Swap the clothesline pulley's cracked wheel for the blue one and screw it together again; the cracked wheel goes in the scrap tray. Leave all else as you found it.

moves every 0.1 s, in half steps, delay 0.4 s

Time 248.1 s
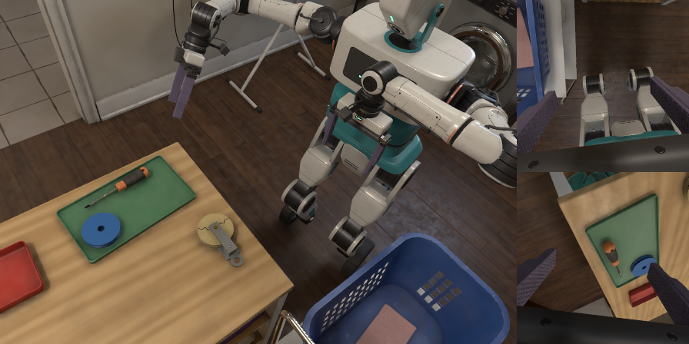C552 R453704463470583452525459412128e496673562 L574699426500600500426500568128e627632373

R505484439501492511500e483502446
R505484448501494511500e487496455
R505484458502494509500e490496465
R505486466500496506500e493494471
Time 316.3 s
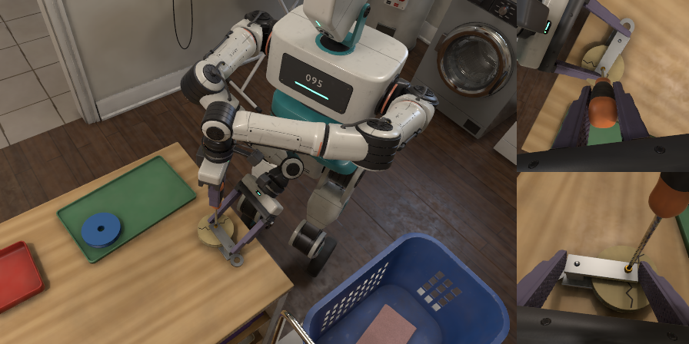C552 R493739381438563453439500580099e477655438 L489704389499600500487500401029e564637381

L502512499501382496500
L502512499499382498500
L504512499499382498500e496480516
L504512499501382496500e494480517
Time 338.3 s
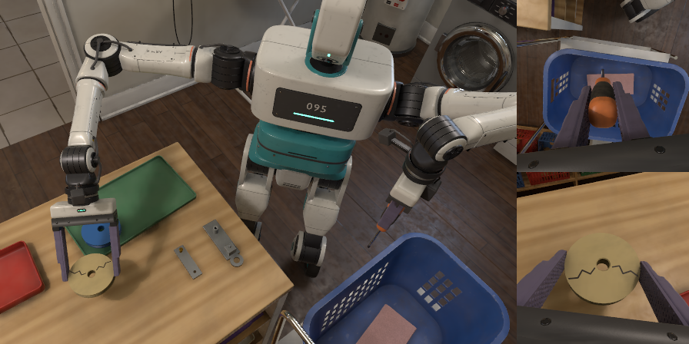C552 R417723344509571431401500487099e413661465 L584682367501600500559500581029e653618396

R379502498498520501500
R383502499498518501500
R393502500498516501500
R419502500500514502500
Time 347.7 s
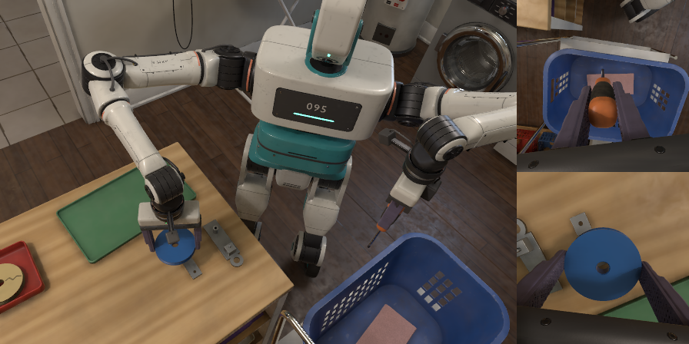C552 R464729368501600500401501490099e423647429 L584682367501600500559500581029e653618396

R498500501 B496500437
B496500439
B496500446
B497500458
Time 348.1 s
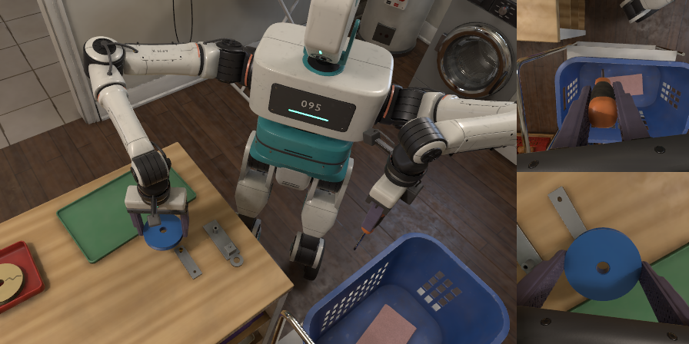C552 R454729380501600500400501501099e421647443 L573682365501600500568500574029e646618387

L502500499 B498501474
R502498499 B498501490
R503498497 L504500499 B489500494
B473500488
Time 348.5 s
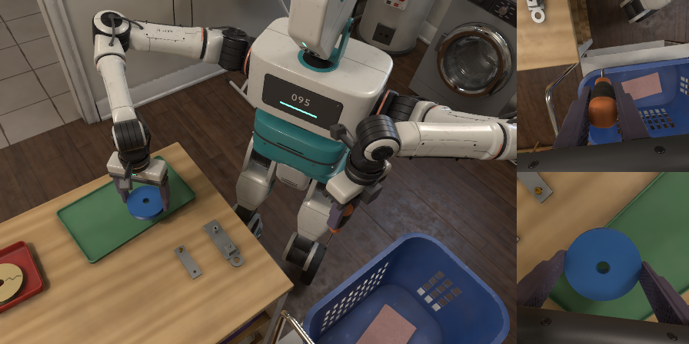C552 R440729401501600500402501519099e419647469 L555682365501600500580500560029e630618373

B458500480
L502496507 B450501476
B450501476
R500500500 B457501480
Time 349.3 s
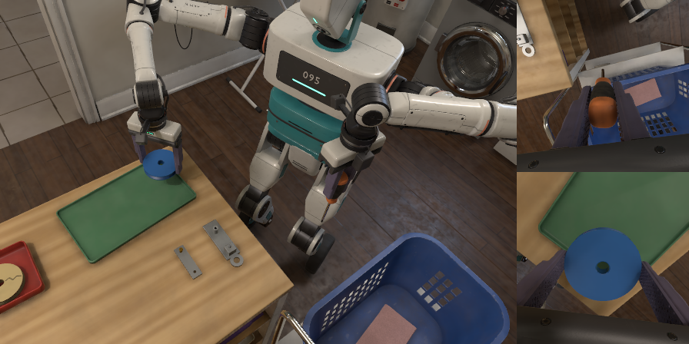C552 R447728434501600500404501530099e432647504 L557682386501600499586500551029e631618383

hold
hold
hold
hold
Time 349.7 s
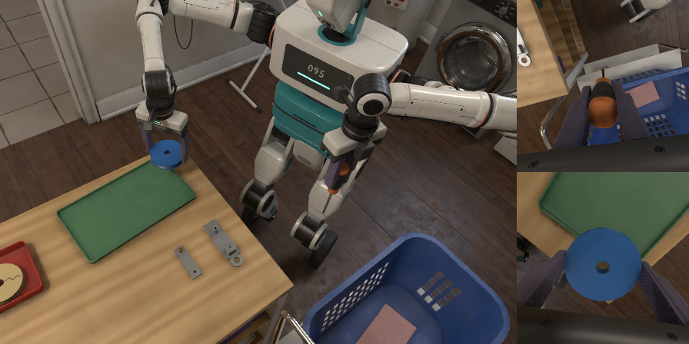C552 R449729441501600500405501531099e437647514 L558682390501600499587500550029e633618388

R511500490
R527500476500498500500
R546498456500494500500
R565498438500492500500
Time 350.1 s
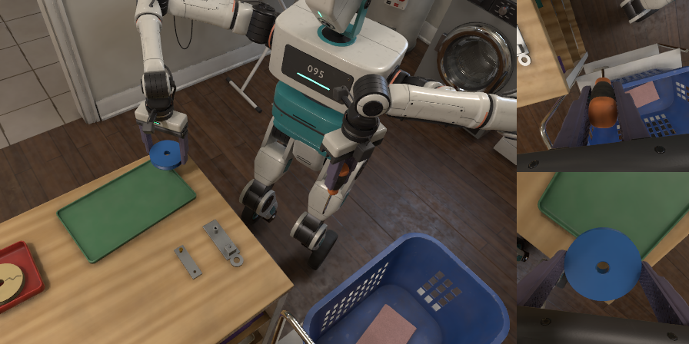C552 R449729441501600500405501531099e437647514 L558682390501600499587500550029e633618388

R578500427500492500500
R584500422500490500500e531486405
R586500421498490500500
R584498422498492501500
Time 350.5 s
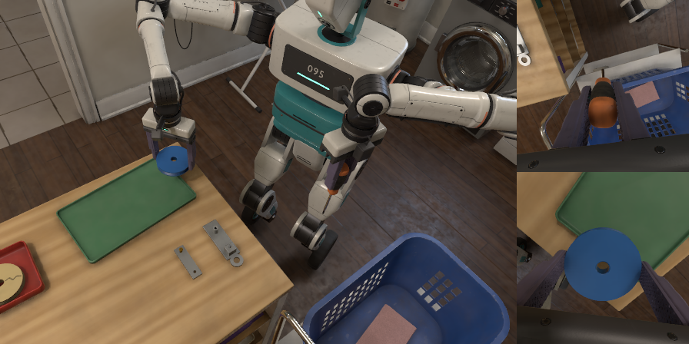C552 R457728434501600500404501529099e438646507 L558682390501600499587500550029e633618388

R581500426498492500500
R573500432498492500500
R554500452498494500500
R533498469498496500500
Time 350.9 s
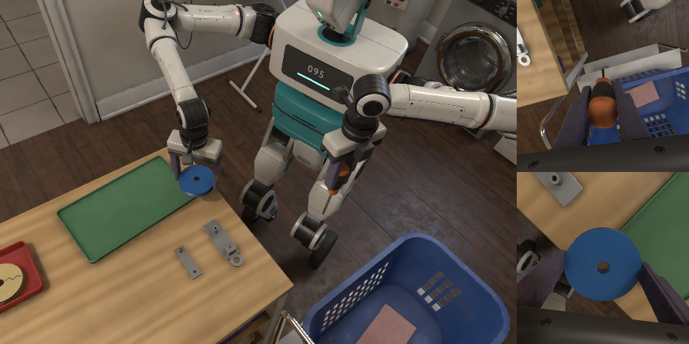C552 R475729417500600501402500522099e444644486 L558682390501600499587500550029e633618388

R514498487
hold
hold
hold
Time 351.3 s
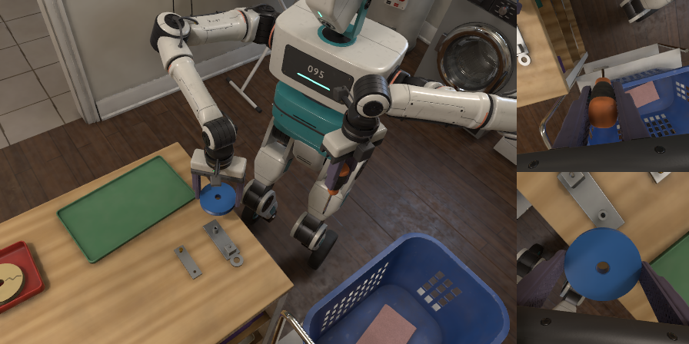C552 R490729404500600500401500517099e454645470 L558682390501600499587500550029e633618388

R498504491
R497510481
R492520465
R490526450
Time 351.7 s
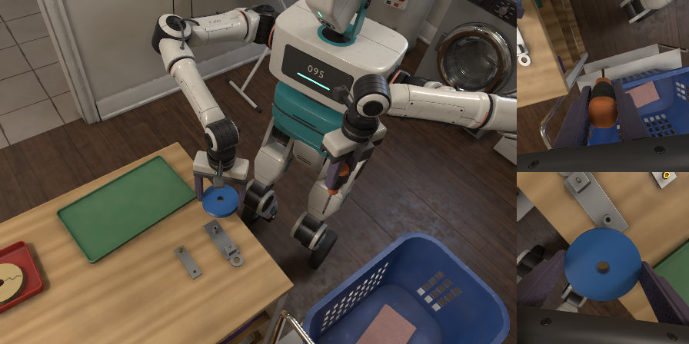C552 R490728403500600500401500516099e456646468 L558682390501600499587500550029e633618388

R491532448
R493532455498500500500
R496530474
R498526491
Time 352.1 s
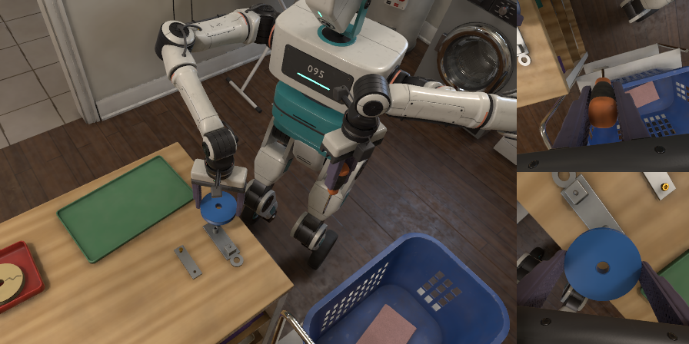C552 R489732397500600500401500516099e458648465 L558682390501600499587500550029e633618388

R499522498
R500518500
R500518500
R500520500
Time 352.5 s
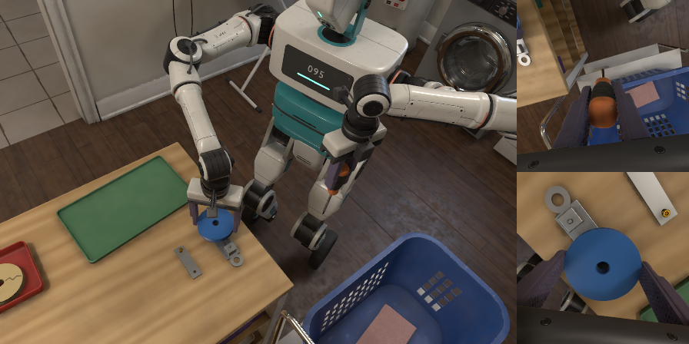C552 R488739390501600500401501516099e463654459 L558682390501600499587500550029e633618388

R500516500
R500510500
R500504500
hold
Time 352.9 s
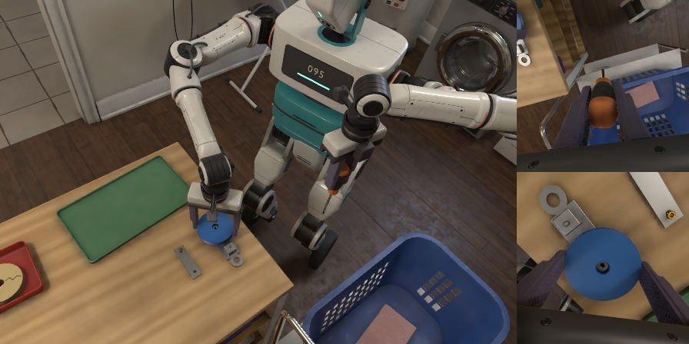C552 R488743389501600500401501516099e463657458 L558682390501600499587500550029e633618388

hold
R500500500500500500517
hold
hold
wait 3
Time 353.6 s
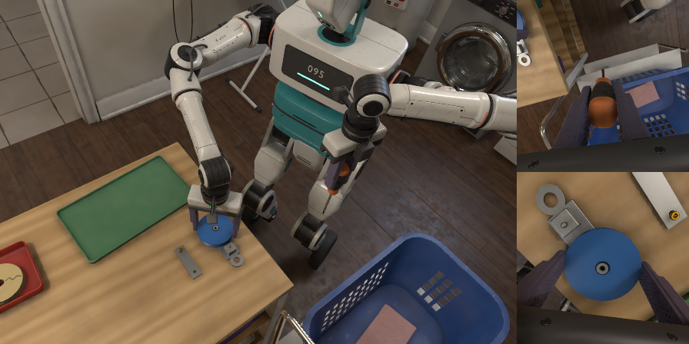C552 R488745389501600500401501516099e463658458 L558682390501600499587500550029e633618388

R500496500
R500486500
R500468500
R500450500
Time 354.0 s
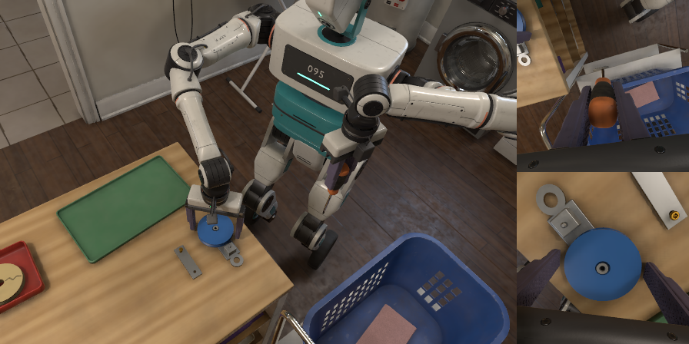C552 R488745389501600500401501516116e463658458 L558682390501600499587500550029e633618388

R497448495497506505504
R489460485490516514500
R485476478484524521500e513460497
R482488473477530525500e516462496
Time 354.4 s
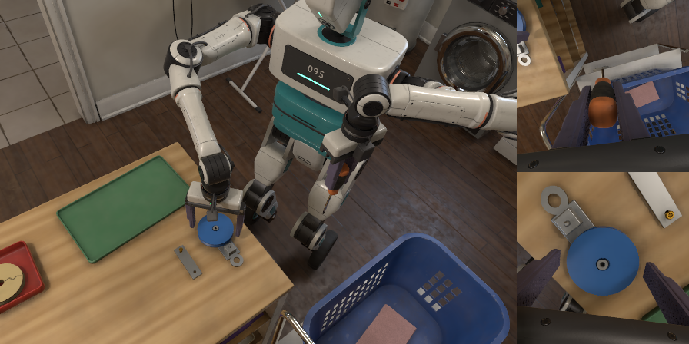C552 R488740389501600500401501516116e463656458 L558682390501600499587500550029e633618388

R479494468472532528500
R479496468470532528500
R477494467466534527500
R479492468465532524500
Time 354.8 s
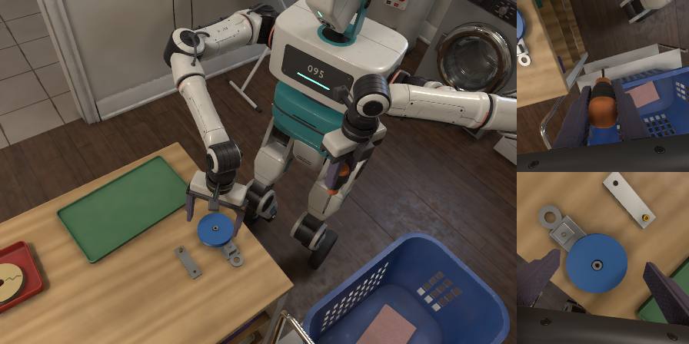C552 R486732386488599491405492530120e464649459 L558682390501600499587500550029e633618388

R479492468463530524500
R479492470461530523500
R481492470460528521500
R483492471461524517500
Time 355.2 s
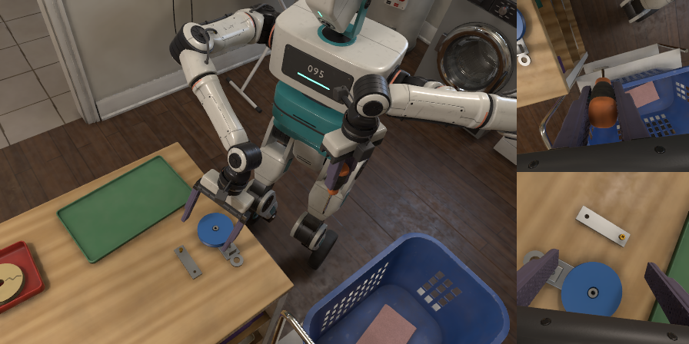C552 R481731379464590474419484556120e469643457 L558682390501600499587500550029e633618388

R486492476467518514500
R489494485477512511500
R494498492486508505500e503514495
Re498508500
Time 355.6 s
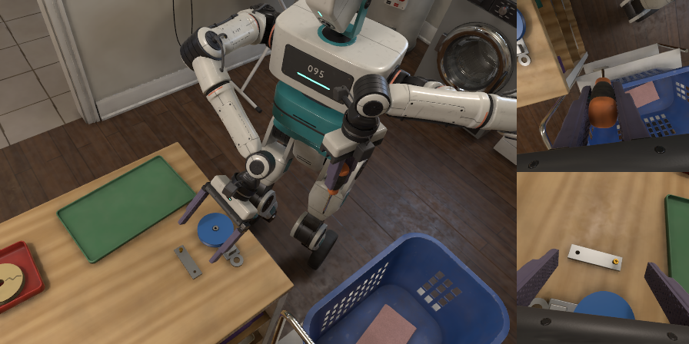C552 R477730372444573460435492576120e476642452 L558682390501600499587500550029e633618388

hold
hold
hold
R493516496500498500497
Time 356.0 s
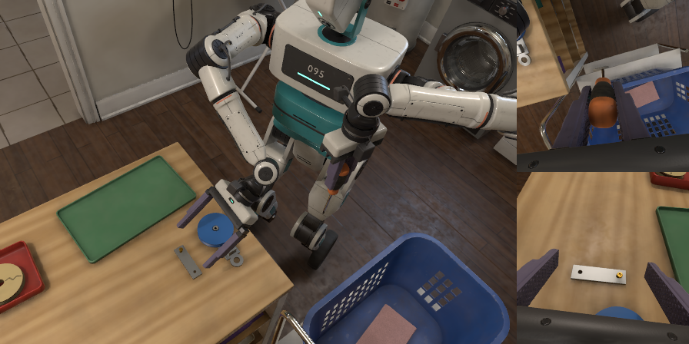C552 R475729369436562455442500582120e480645450 L558682390501600499587500550029e633618388

R484532490500496500500e486536498
R481540485500496500500e479550501
R483538485500496500500
R490540491
R496540499
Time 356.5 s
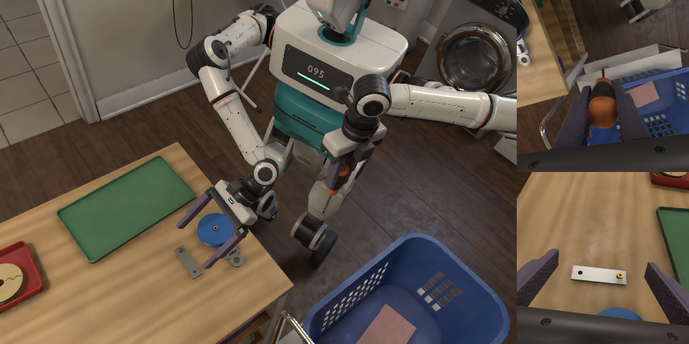C552 R474730368437562454442500581120e479647450 L558682390501600499587500550029e633618388

R500534500
R500524500
R500516500
R502510500
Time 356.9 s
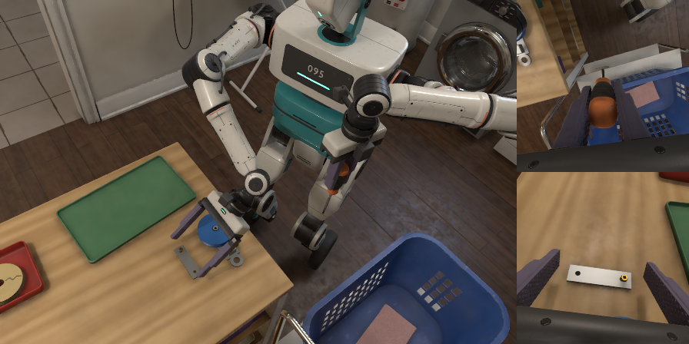C552 R471739366438563453440500580117e477656449 L558682390501600499587500550029e633618388

hold
hold
R500500500500500500460
R500500500500500500460
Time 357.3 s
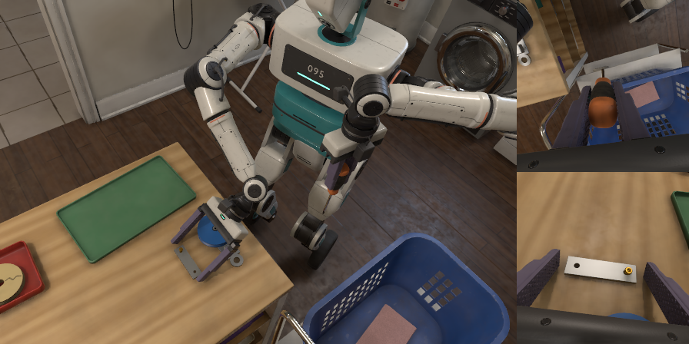C552 R470744366438562453440500580117e478660448 L558682390501600499587500550029e633618388

R500500500500500500460
hold
R500500500500500500460
R500500500500500500490
R500500500500500500490
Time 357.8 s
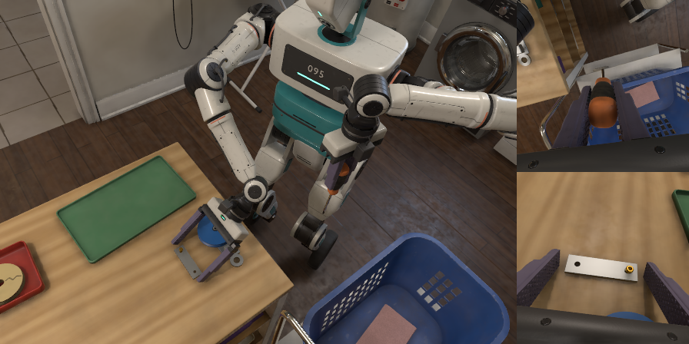C552 R471745366438562453440500580116e478660448 L558682390501600499587500550029e633618388

R500500500500500500490
hold
hold
hold
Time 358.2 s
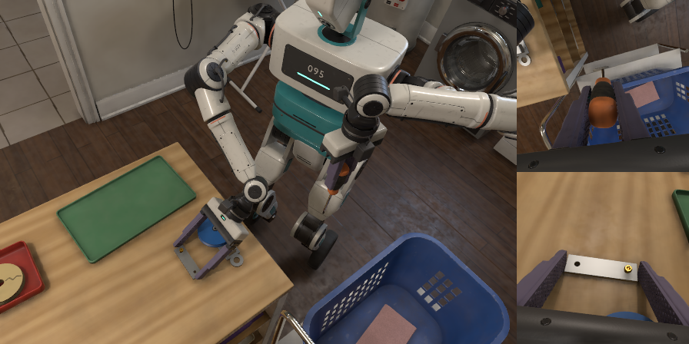C552 R471745366438562453440500580099e478660448 L558682390501600499587500550029e633618388

hold
hold
R500488500 L495500497500498500500
R500474500 L489500493500494500500
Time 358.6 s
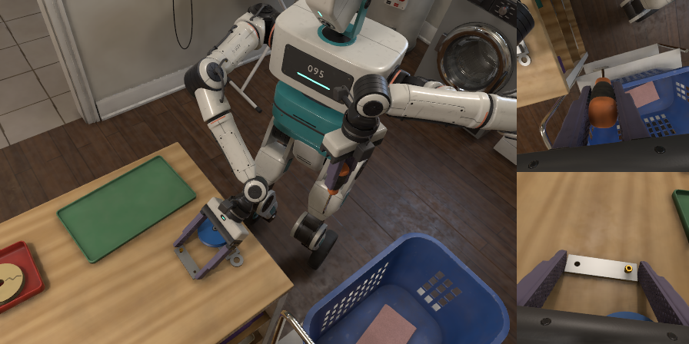C552 R471745366438562453440500580099e478660448 L558682390501600499587500550029e633618388

R498454501 L478500488500488500500
R500442502 L467500483500484500500
R507446512 L456500477500478500500
R514460524 L448500470500474502500
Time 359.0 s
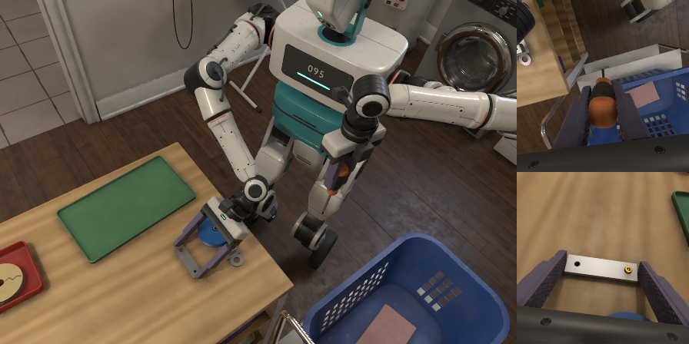C552 R471743366438562453440500580099e478660448 L557682390501600500586500551029e632618388

R522478535e499472506 L441500471500474502500
R528494544e501478504 L438498476498474501500
R531500549 L436498484498476500500
R530500551 L435498490500478500500
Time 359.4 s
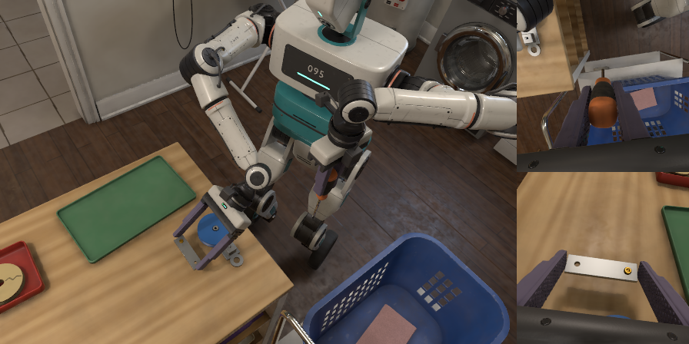C552 R472732368438563453439500580099e475652451 L549682385501600500578499563029e625616387

R530500551 L433498497500482502500
R531500549 L433498506500486502500
R533500550 L431496513498488501500
R533500550e509492496 L428496515498490501500
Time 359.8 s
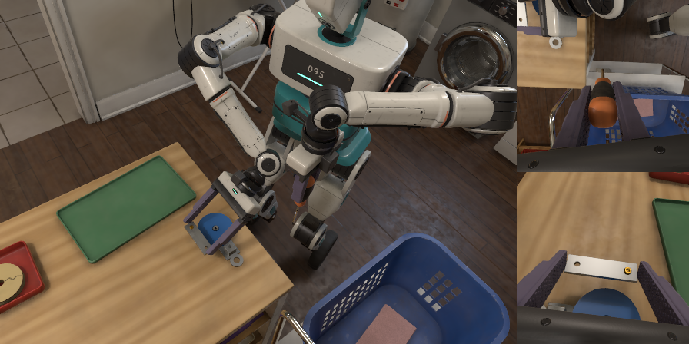C552 R478730377438562452439500580099e474647452 L536682381501600500565499576029e612614387

R531500549e512494495 L430496517500490502500
R529500547e512496495 L432498518500490502500
R527498538 L430498517500490500500
R523496522500502500500 L430496517500490500500
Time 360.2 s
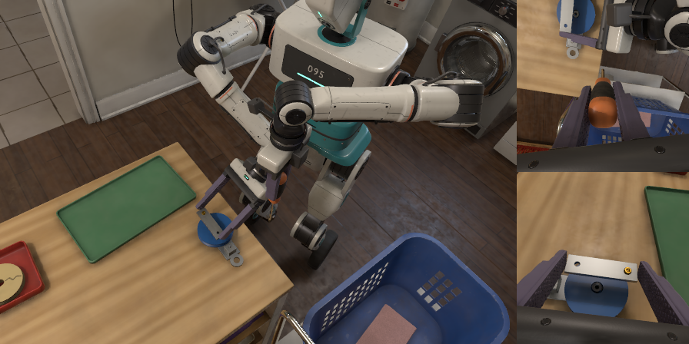C552 R485730389438562453439500580099e474646453 L520681382501600500556500583029e596614389

R517492492 L432498516500490502500
R511488464 L434498514500492502500
R503484441 L445498513500494502500
R497484429 L456498510500494502500
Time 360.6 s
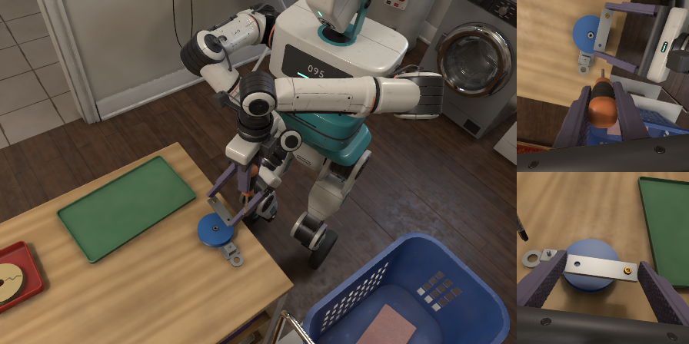C552 R491730398438562453440500580099e476644452 L505681386501600500549499587029e580615394

R498486442 L472498505
R499490463 L483500504500498500500
R498496483
hold
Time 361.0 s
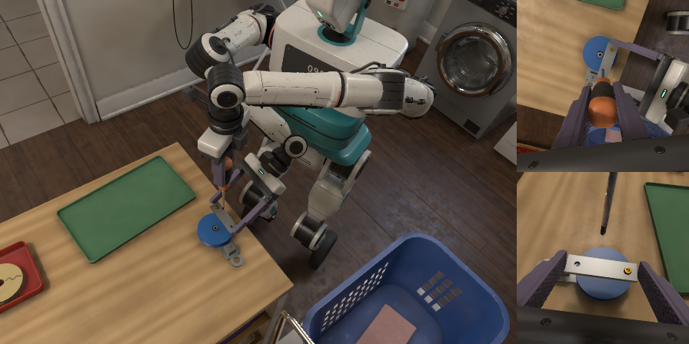C552 R493727389437562454441500581099e479645450 L491680389501600500544500590029e566620401

R500500500
hold
R500500500
R500508500 L500504500
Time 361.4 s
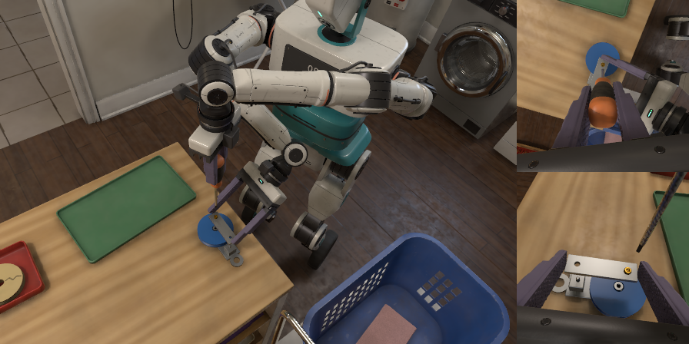C552 R493726382437562453440500580099e481645449 L488680389501600500543499590029e561623404

R502518500500502502500 L500512500
R502528500 L500524500
R502534500 L500534500
R502534500 L498540500500502500500
R500530500e510510494 L498542501
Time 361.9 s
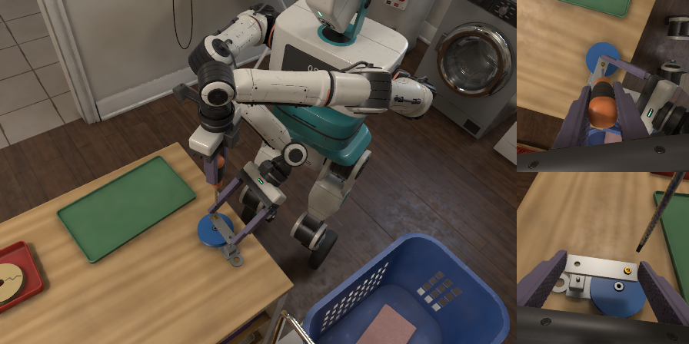C552 R493726382437562453440500580099e481646449 L488680389501600500543500590029e561623404

R500520500e507506496 L500542502
R500512500 L500542500498502501500
R500510500 L500540500
R500510500 L500536500
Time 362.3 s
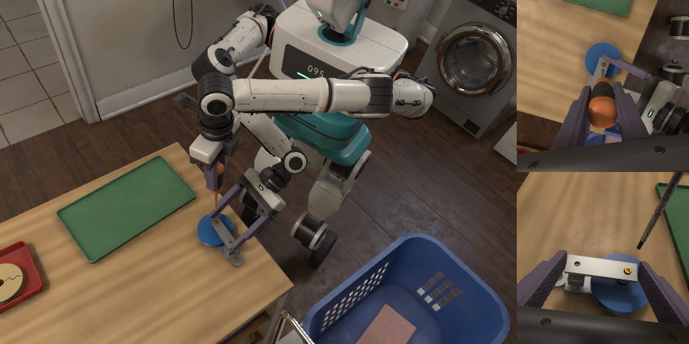C552 R493733382436562454441500581099e483651447 L488688389501600500543500590029e562625402

R500508500 L500526500
R500508500e494516500 L500516500
Re491516502 L500508500
hold
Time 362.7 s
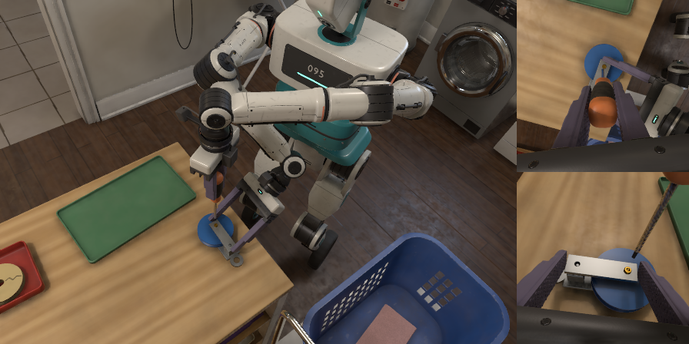C552 R493737382436562454441500581099e484652446 L488697389500600499544501590029e562627399

L500500500
hold
hold
hold
